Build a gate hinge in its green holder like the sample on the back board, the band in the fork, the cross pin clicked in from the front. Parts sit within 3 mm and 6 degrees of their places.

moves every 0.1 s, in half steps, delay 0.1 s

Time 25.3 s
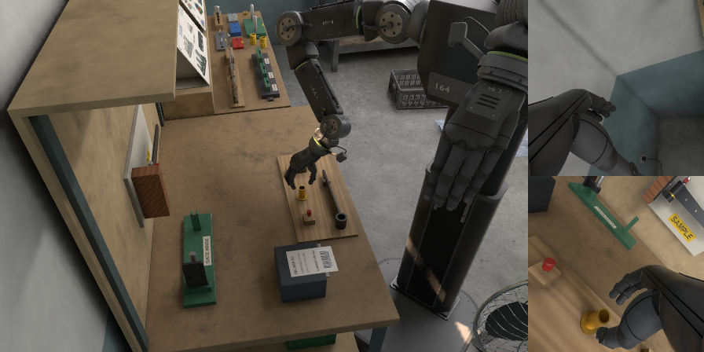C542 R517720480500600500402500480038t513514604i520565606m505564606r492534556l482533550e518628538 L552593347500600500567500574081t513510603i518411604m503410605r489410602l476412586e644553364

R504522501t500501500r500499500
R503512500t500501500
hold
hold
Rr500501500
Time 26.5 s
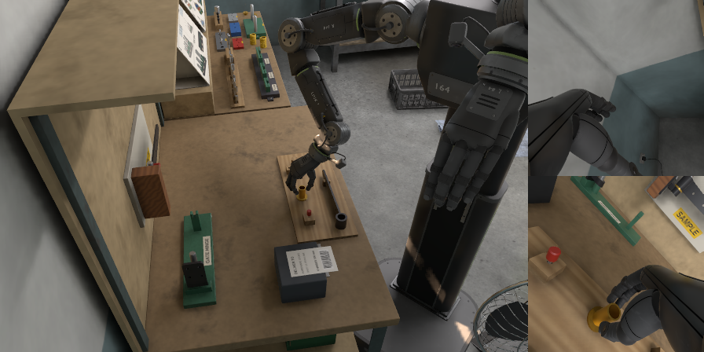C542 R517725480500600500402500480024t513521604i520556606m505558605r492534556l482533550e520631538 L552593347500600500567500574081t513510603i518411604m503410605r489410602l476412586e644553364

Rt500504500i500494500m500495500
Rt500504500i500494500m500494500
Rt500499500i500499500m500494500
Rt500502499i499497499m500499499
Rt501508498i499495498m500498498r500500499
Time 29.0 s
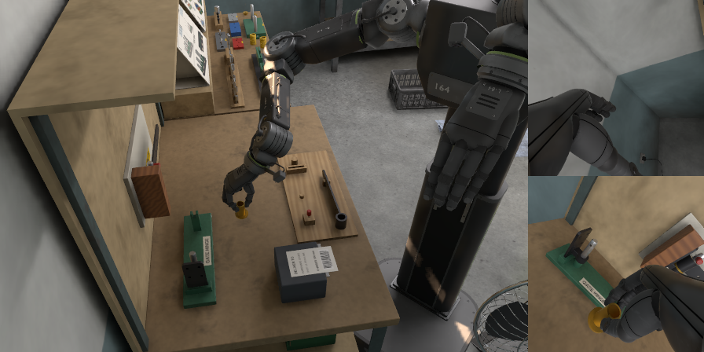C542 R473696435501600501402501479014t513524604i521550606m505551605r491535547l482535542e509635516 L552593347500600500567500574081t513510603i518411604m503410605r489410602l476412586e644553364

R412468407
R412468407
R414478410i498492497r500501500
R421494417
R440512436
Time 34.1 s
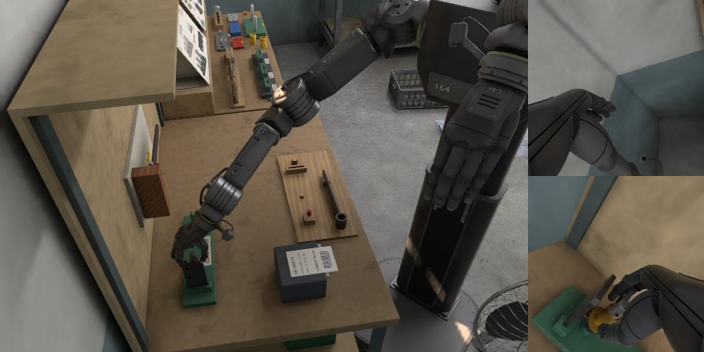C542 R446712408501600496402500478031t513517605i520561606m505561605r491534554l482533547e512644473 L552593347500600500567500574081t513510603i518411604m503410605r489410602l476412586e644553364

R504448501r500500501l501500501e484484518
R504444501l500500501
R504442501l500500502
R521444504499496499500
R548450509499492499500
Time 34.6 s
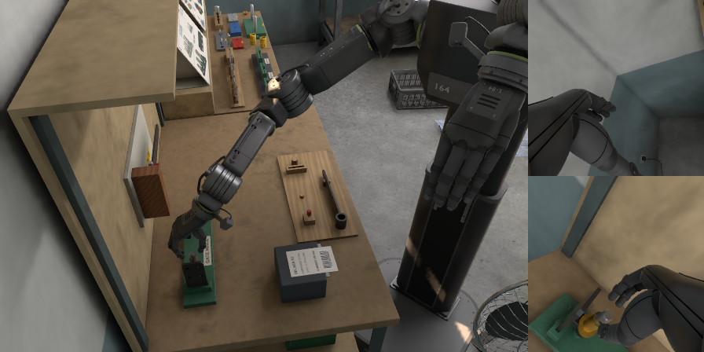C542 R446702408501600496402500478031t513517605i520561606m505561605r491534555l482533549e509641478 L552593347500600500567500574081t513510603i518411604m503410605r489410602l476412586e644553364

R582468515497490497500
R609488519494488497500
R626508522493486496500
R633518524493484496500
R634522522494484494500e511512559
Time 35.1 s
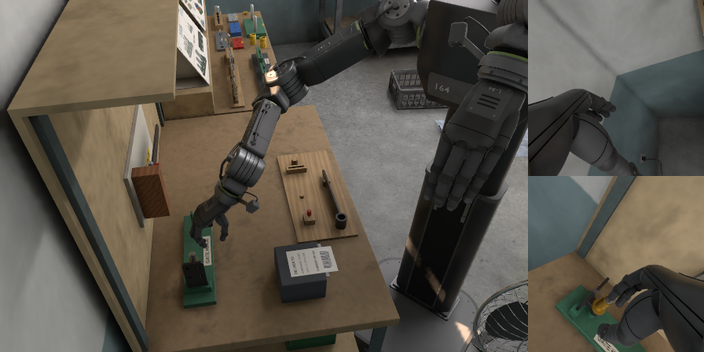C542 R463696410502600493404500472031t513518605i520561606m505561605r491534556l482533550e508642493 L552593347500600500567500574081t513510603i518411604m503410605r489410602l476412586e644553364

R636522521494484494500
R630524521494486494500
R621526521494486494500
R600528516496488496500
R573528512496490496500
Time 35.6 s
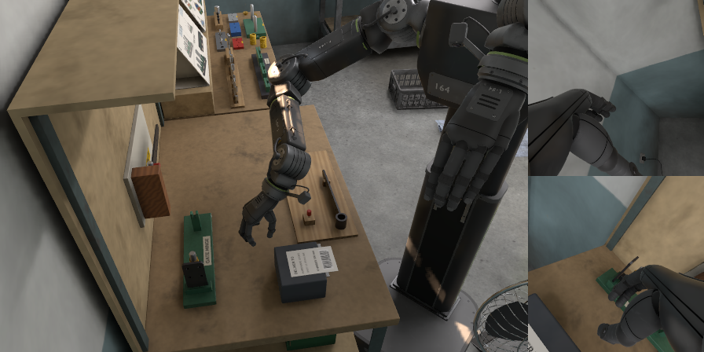C542 R490701415505599489408500461031t513518605i520561606m505561605r491534556l482533550e511645504 L552593347500600500567500574081t513510603i518411604m503410605r489410602l476412586e644553364

R544524507
hold
R510506501
hold
hold
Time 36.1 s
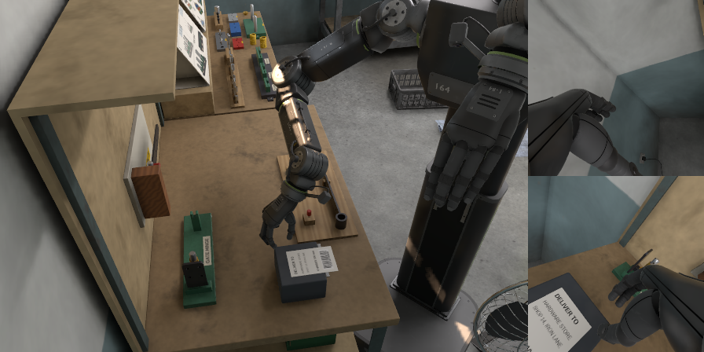C542 R500706416508599487410501457031t513518605i520561606m505561605r491534556l482533550e513647507 L552593347500600500567500574081t513510603i518411604m503410605r489410602l476412586e644553364

hold
B500500497
B500500487
B500500473
B500500460
B500500449
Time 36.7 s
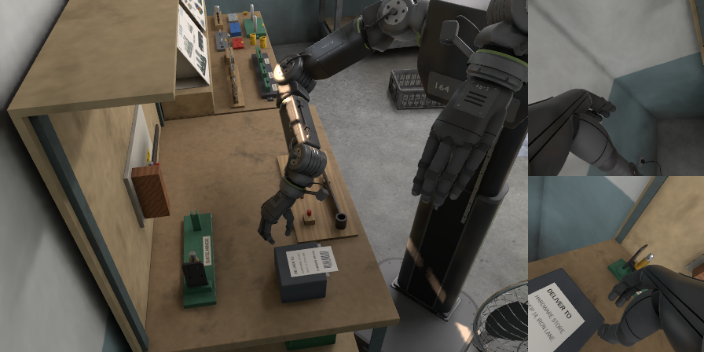C542 R498706421507599487408501461031t513518605i520561606m505561605r491534556l482533550e515647511 L547593349500600500570500572081t513510603i518411604m503410605r489410602l476412586e640553363

B500501439
B500501432
B501500428
B501500427
B500500429
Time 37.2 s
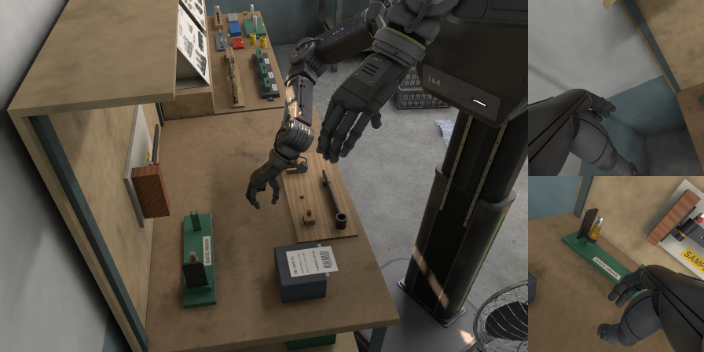C542 R490706452504599486401501484031t513518605i520561606m505561605r491534556l482533550e528647536 L521593371500600500585500553081t513510603i518411604m503410605r489410602l476412586e615553363

B500500433
B500501440
B500501450
B500500462
B500500476
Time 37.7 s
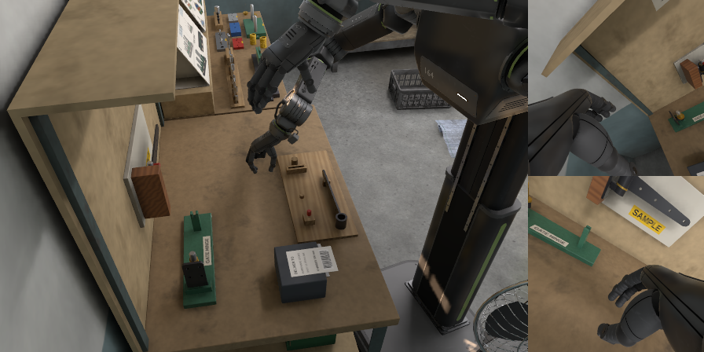C542 R490706485500599485400502507031t513518605i520561606m505561605r491534556l482533550e546647557 L501593399500600500595500532081t513510603i518411604m503410605r489410602l476412586e590553368

B500500489
hold
hold
hold
hold
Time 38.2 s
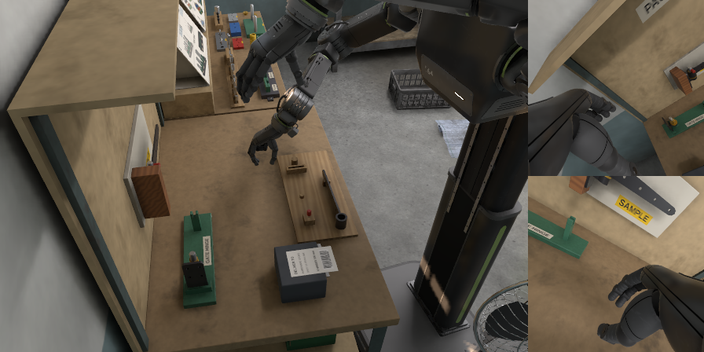C542 R490706491500599485401502512031t513518605i520561606m505561605r491534556l482533550e550647560 L498593404500600500596500527081t513510603i518411604m503410605r489410602l476412586e585553370

hold
R517502494500498500500
R534504486497496500500
R557508475496492501500
R577512467496490501500
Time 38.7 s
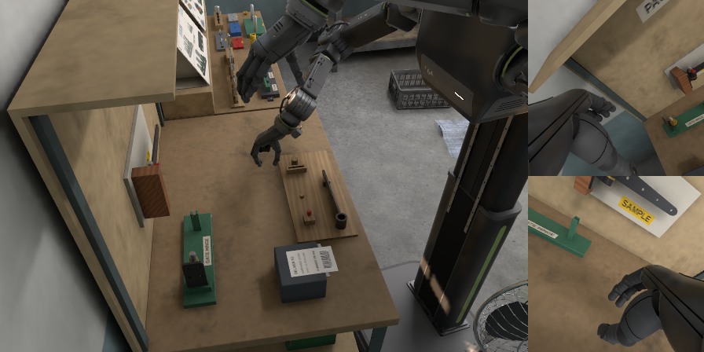C542 R494706489500599484401502511031t513518605i520561606m505561605r491534556l482533550e551648561 L498593404500600500596500527081t513510603i518411604m503410605r489410602l476412586e585553370

R594516458494488500500
R605518453494486500500
R611520450493486501500
R615520449493486501500e531530492
R615520449492486500500
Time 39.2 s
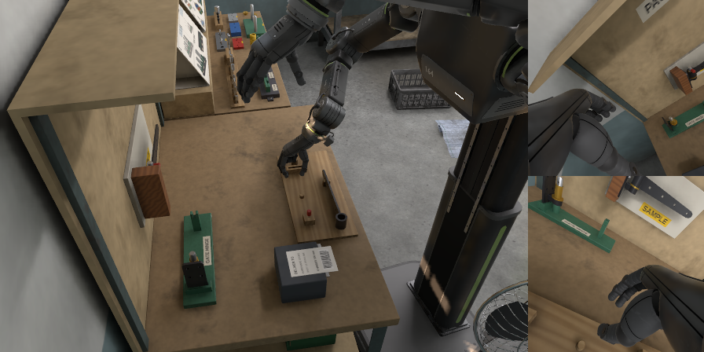C542 R514710480501598480400501501031t513518605i520561606m505561605r491534556l482533550e557653561 L498593404500600500596500527081t513510603i518411604m503410605r489410602l476412586e585553370

R614522450492484500500
R604522454493486501500
R592524460494486500500
R570526471494490500500
R547526479
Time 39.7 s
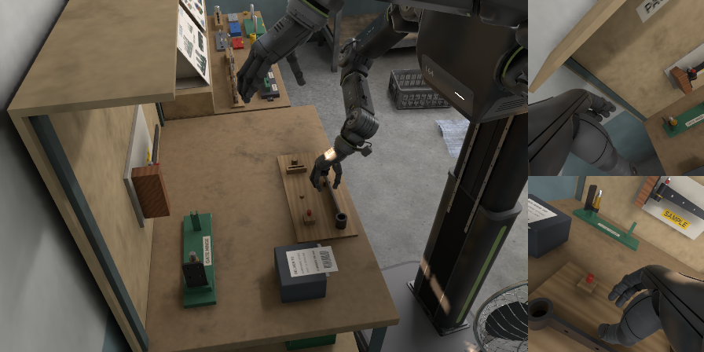C542 R536715469502597476400500491031t513518605i520561606m505561605r491534556l482533550e565660558 L498593404500600500596500527081t513510603i518411604m503410605r489410602l476412586e585553370

R524518490497496500500
hold
hold
R503500500
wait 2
R503512500t500505500i500495500m500495500
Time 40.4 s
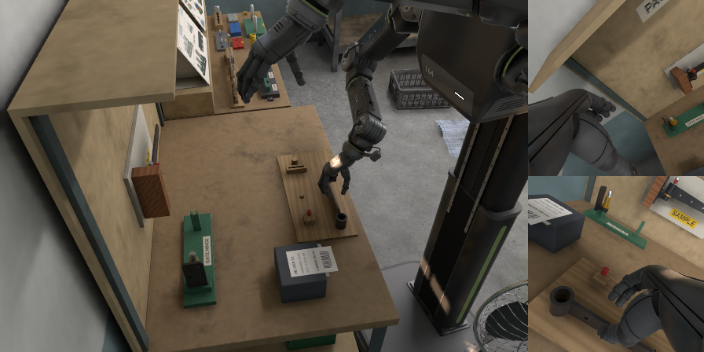C542 R540718467503597474401500488031t513518605i520561606m505561605r491534556l482533550e568662557 L498593404500600500596500527081t513510603i518411604m503410605r489410602l476412586e585553370

R503524500t501512497i499493498m500494498r500500499l500500499e497504494
R503538500501500499500t500502500i500497500m500498500r501500500l501500500
R501544501t500506499i500495499m500497499r500500499
R501540501t501517494i499490497m500491497r500500498l500500498
R501532501t500502500i500498500m500498500r499500500l500499500
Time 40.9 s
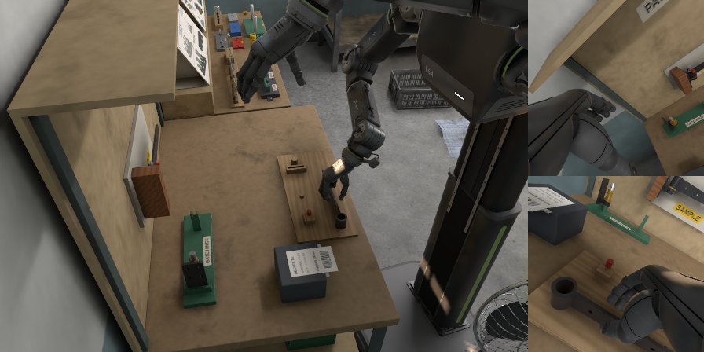C542 R541725468504597475401501488018t513525604i520555605m505556605r492534555l483533550e568664555 L498593404500600500596500527081t513510603i518411604m503410605r489410602l476412586e585553370

R503518500t499494502i500504501m500502501r500500501l500500501
Rt499487504l500500501
Rt499493502
Rt500498500
hold
hold
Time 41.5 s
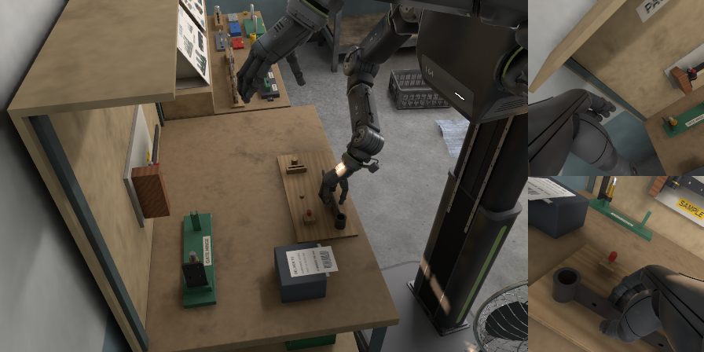C542 R541728467504597475401501488021t513522604i520556605m505556605r492534556l482533550e569665554 L498593404500600500596500527081t513510603i518411604m503410605r489410602l476412586e585553370

hold
hold
R501500501
hold
hold
R499498501501500501500
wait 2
R500498500
R500498500499500501500
hold
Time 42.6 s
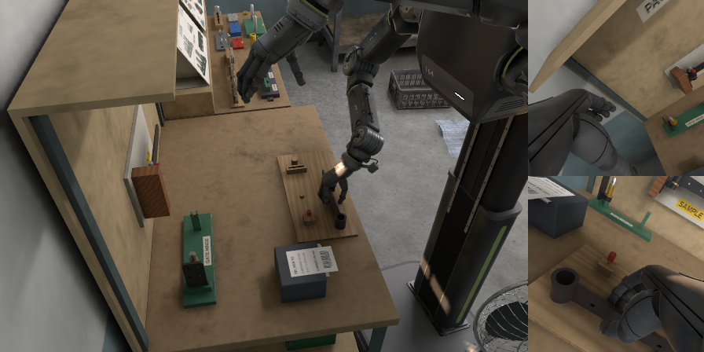C542 R540728468503597475401500488021t513522604i520556605m505556605r492534556l482533550e569664554 L498593404500600500596500527081t513510603i518411604m503410605r489410602l476412586e585553370

hold
R503500500
Rt500505500i500495500m500496500
hold
Rt500505500i500495500m500496500
Rt500504500i500495500m500495500
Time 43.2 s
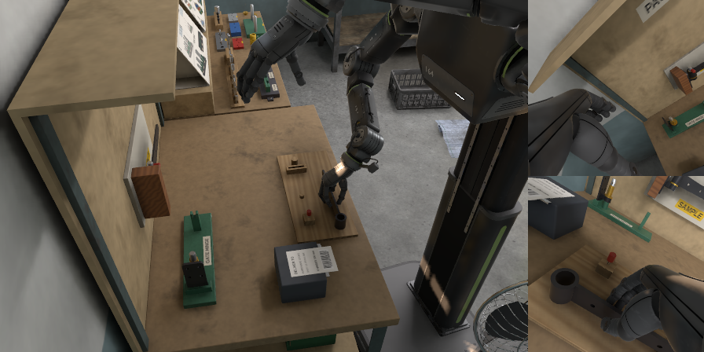C542 R540728468503597475401500488014t513526604i520552605m505553605r492534556l482533550e569665555 L498593404500600500596500527081t513510603i518411604m503410605r489410602l476412586e585553370

Rt500504500i500495500
Rt500504500i500495500m500495500
Rt500504500i500494500m500495500
Rt500504500i500494500m500495500
Rt500499500i500499500m500495500
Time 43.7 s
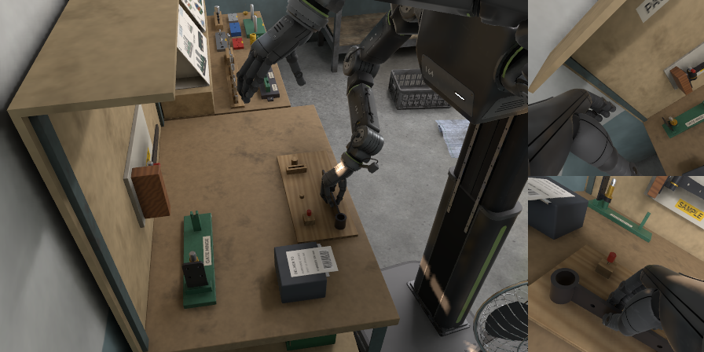C542 R540728468503597475401500488003t513531605i520546606m505547605r492534556l482533550e569665555 L498593404500600500596500527081t513510603i518411604m503410605r489410602l476412586e585553370

Rt502517493i498491496m500493496r500500499l500500499
Rt504533481i495483490m499486490r500500497l501500498
Rt507543469i494478487m498481486
R503490500i494479486m498482487l501500498
R501474501t507542470i493478487m498481487r500500498l501500498
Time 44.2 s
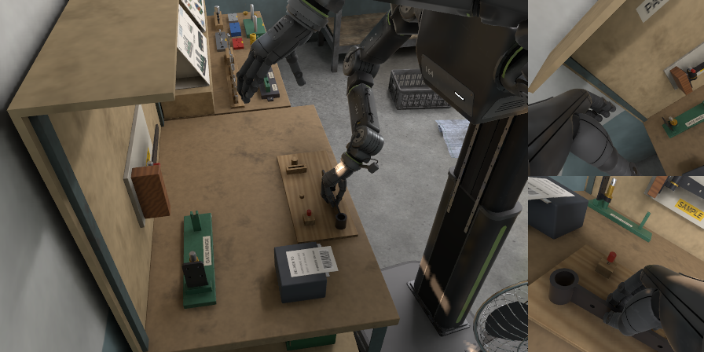C542 R540728468503597475401500488000t513533604i521544606m505544604r492534553l482533548e569665554 L498593404500600500596500527081t513510603i518411604m503410605r489410602l476412586e585553370

R500458500r500500498
R499446499t507540471i494477486r500500498l500500498
R489430494e476486504
R473416490501500501500i494476486r500500498l500500498e463482500
R452406483e451482490
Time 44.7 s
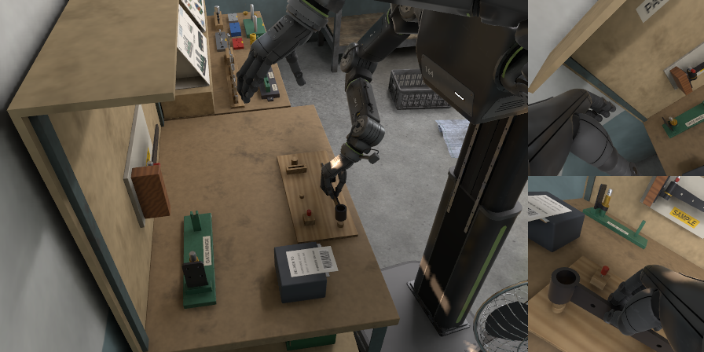C542 R539718467503597475401500488000t513534604i520544605m506545605r492533551l482533546e568663556 L498593404500600500596500527081t513510603i518411604m503410605r489410602l476412586e585553370

R434402475e444482480
R422400470500502503500r500501498l500501499e438482471
R418400468
R415402468e430472463
R417402467e401436465
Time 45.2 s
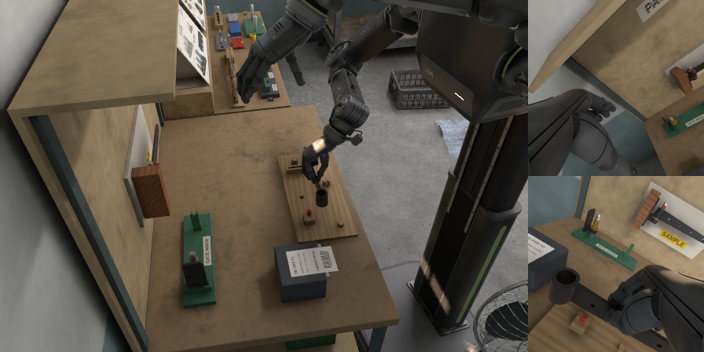C542 R523697462501597475401498489000t513534604i520544606m506545605r492534548l482534544e556659552 L498593404500600500596500527081t513510603i518411604m503410605r489410602l476412586e585553370

R415400468500500503500e387408468
R414400470m498480486r499501499l500501499e391398470
R413400471e414408467
R414400470500500503500e428412467
R415400468e434402464
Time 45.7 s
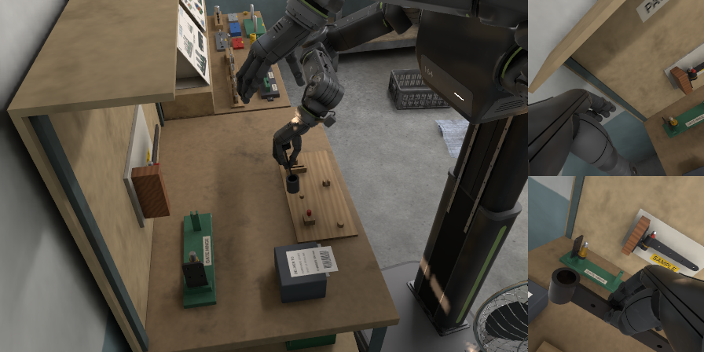C542 R504677455500597475401497489000t513534604i520545606m505545605r491535547l482535543e535643545 L497593404500600500596500527081t513510603i518411604m503410605r489410602l476412586e585553370

R415400468500502503500e438392463
R415400468500502503500e445384461
R415400468e455382463
R418404471e465382462
R424410474500502503500e475398460
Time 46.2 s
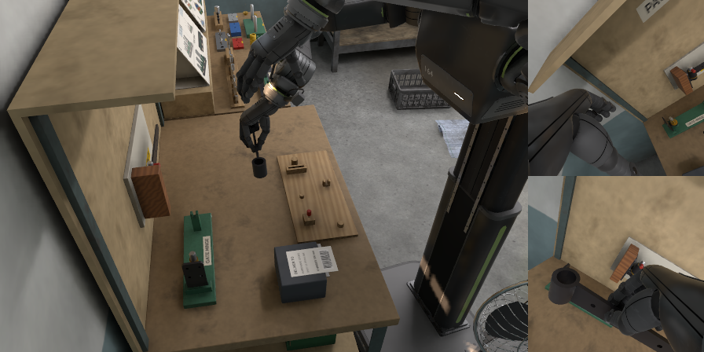C542 R485657448499597476401496490000t513534604i520545606m505545605r491535547l482535543e523620537 L498593404500600500596500527081t513510603i518411604m503410605r489410602l476412586e585553370

R434428478e485432465
R449452483e490464467
R469474488500500503500e495484477
R486488494
hold
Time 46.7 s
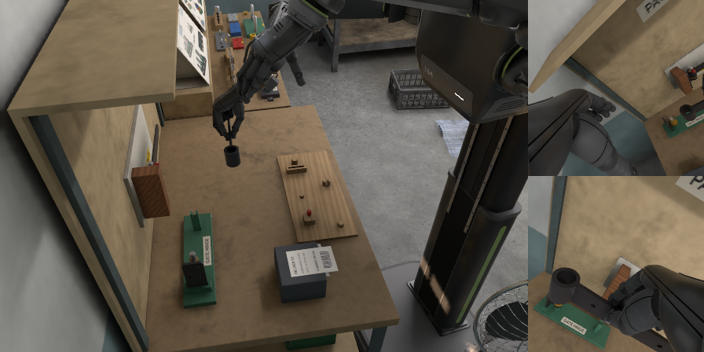C542 R473645443498597476401495490000t513534604i520545606m505545605r491535547l482535543e519606530 L498593404500600500596500527081t513510603i518411604m503410605r489410602l476412586e585553370

R501496501
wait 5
R504496501
hold
hold
hold
R504500501 L504500501
R504506501e500510497 L504508501e496510501
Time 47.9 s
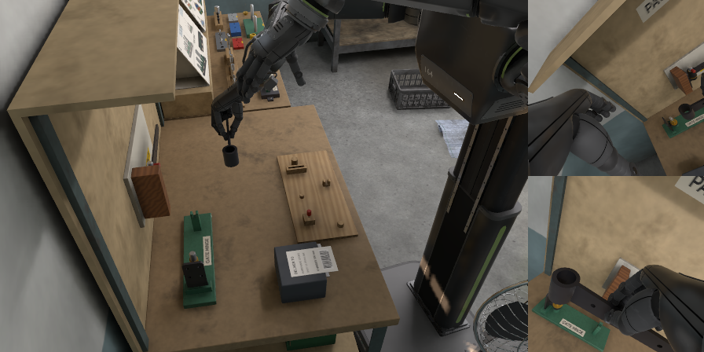C542 R472645443497597476401495490000t513534604i520545606m505545605r491535547l482535543e519606530 L498593404500600500596500527081t513510603i518411604m503410605r489410602l476412586e585553370

R504518501e500520497 L503520500e496522501
R503528500e500534497 L503532500e496536501
R503540500e500544497 L503542500e496548501
R503552500e500554497 L503554500e494556500
R503562500e500560497 L504564501e493560499
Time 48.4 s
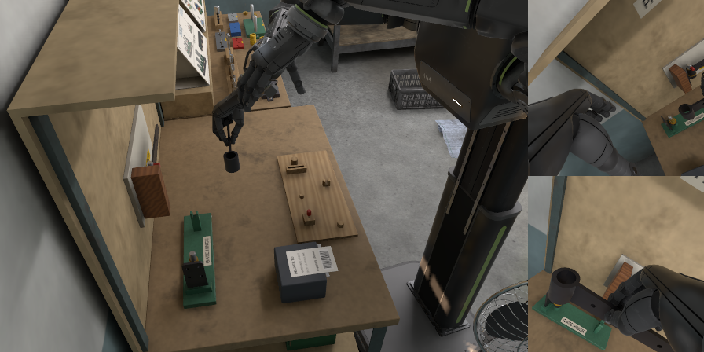C542 R472650443497597476401495490000t513534604i520545606m505545605r491535547l482535543e519611530 L498598404500600500596500527081t513510603i518411604m503410605r489410602l476412586e585558370

R504562501e500560497 L504564501e493558499
R504552501e500554497 L504554501e494554500
R504546501e500550497 L504548501e496552501
R503546503e500550497 L504548501e496552501
R501546501e500550497 L503548500e496552501
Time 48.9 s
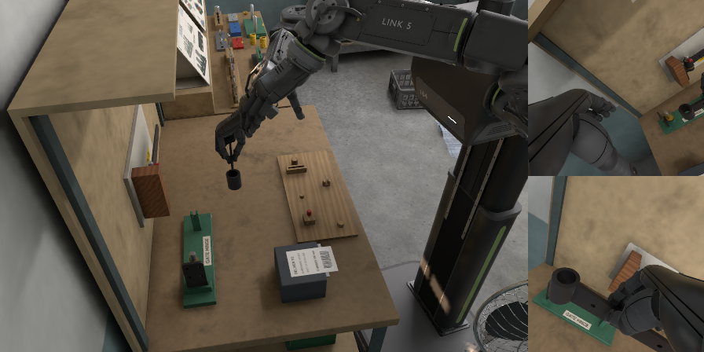C542 R472663443497597476401495490000t513534604i520545606m505545605r491535547l482535543e519623530 L498611404500600500596500527081t513510603i518411604m503410605r489410602l476412586e585569369

R501546501t508540472i493475485r500501500e500550497 L503546500e496552501
R503544500e500550497 L503546500e496552501
R503546500e500550497 L504548501e496552501
R504544501e500550497 L504548501e496552501
R504548501e500550497 L504550501e496552501
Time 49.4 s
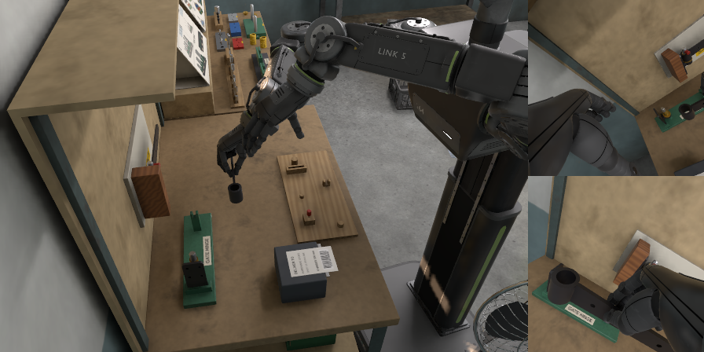C542 R472674443497597476401495490000t513534604i520544606m505545605r491536547l482535543e519633530 L498622404500600500596500527081t513510603i518411604m503410605r489410602l476412586e585580369

R504546501e500550497 L503546500e496552501
R503546500e500550497 L503548500e496552501
R503546500e500550497 L503548500e496552501
R503546500e500550497 L504548501e496552501
R503544500e500550497 L504546501e496552501
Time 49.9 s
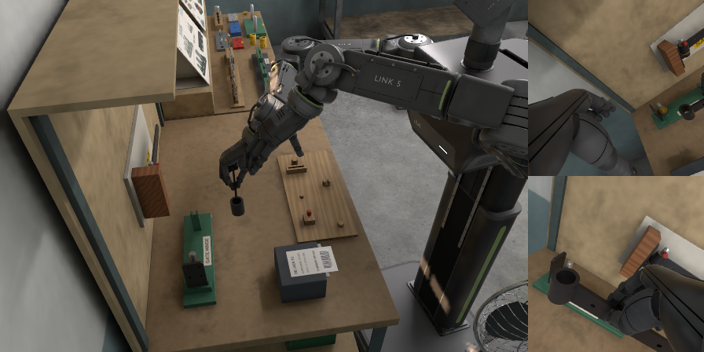C542 R472685443497597476401495490000t513534604i520544606m505545605r491536547l482535543e519644530 L498633404500600500596500527081t513510603i518411604m503410605r489410602l476412586e585591369

R504542501e500548497 L504546501e496552501
R503544503e500550497 L503546500e496552501
R501544501e499550499 L503548500e496552501
R501544501e500548497 L503546500e496550504
R503538500e500544497 L503540500e497550506
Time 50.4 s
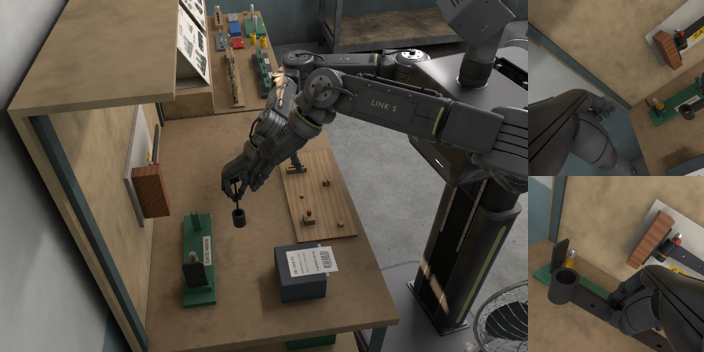C542 R472695443497597476401495490000t513534604i520544606m505545605r491536547l482535543e519655530 L498643404500600500596500527081t513510603i518411604m503410605r489410602l476412586e585602369

R504526501e500536497 L504528501e497540506
R504512501 L504516501
hold
hold
R502492487
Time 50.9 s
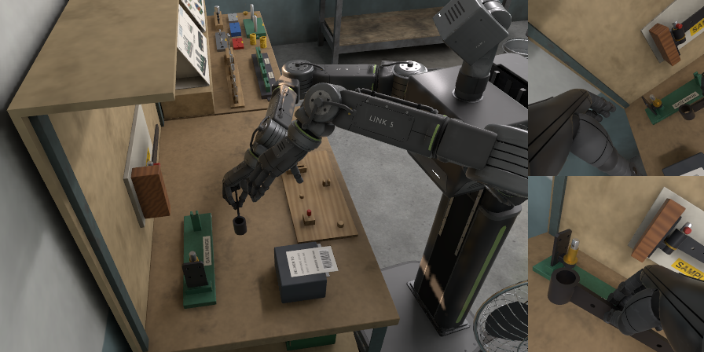C542 R473701443497597476401495490000t513534604i520544606m505545605r491536547l482535543e519662530 L498649404500600500596500527081t513510603i518411604m503410605r489410602l476412586e585609370

R497484472
R473476456500502503500
R445474447500502506500
R418474443500502506500
R403476444500502506500
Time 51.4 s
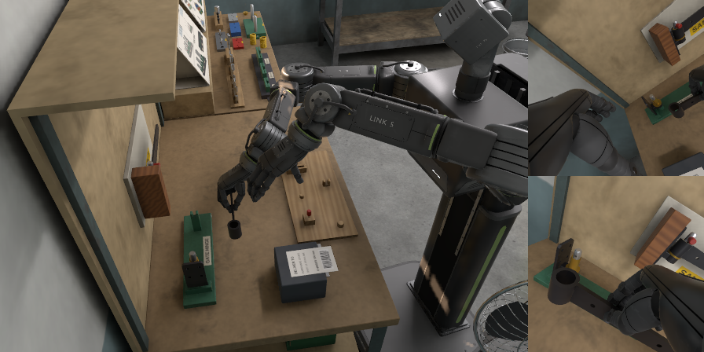C542 R468698437496597476401494491000t513534604i520544606m505545605r491536547l482535543e518661522 L498649404500600500596500527081t513510603i518411604m503410605r489410602l476412586e585609370

R400480450500502506500e504490393
R406486458499502507500e509494395
R428498473e512498415
R451508484
R475508494499502504500
